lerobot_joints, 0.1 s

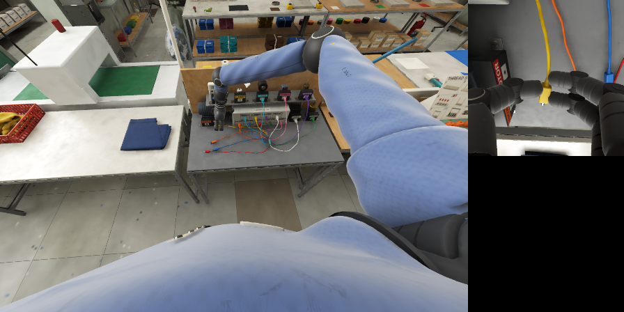R joints 87 12 -117 76 -56 5 -21, 847 48 85, 3 12 -99, -100 4 -2, 6, tips 0 -15 158, 15 11 160, -15 14 160. Torso joints 878. Base. Camera 128 -8 878, 52 -3 -86, -6 -100 0
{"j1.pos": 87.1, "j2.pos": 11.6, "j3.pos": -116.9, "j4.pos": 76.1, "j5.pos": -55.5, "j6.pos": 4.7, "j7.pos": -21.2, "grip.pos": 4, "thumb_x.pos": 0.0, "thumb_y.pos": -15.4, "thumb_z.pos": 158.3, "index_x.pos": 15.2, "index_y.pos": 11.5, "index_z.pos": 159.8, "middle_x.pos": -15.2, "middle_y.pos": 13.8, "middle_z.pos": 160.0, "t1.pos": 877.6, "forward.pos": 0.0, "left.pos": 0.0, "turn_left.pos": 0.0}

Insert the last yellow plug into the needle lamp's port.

{"j1.pos": 87.5, "j2.pos": 13.6, "j3.pos": -115.0, "j4.pos": 78.2, "j5.pos": -57.5, "j6.pos": 3.1, "j7.pos": -12.7, "grip.pos": 0, "thumb_x.pos": 0.0, "thumb_y.pos": -0.6, "thumb_z.pos": 149.2, "index_x.pos": 15.2, "index_y.pos": 0.4, "index_z.pos": 153.5, "middle_x.pos": -15.2, "middle_y.pos": 0.9, "middle_z.pos": 153.2, "t1.pos": 878.4, "forward.pos": 0.0, "left.pos": 0.0, "turn_left.pos": 0.0}
